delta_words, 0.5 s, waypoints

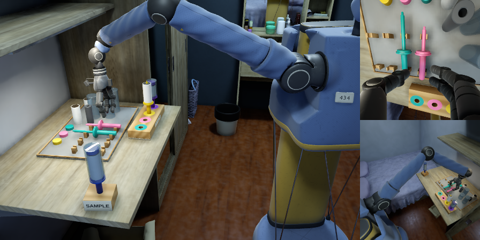R -367 680 1357, 7 98 -18, 16 16 97, 47, tips 0 -36 177, 15 34 178, -15 34 178. Base. Camera 1658, -1 48 88, 100 2 0

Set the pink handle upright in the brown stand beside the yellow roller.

R left 7 down 3 ccw 2 tipleft 1 close 1t500500500i500500500m500500500 B500500500
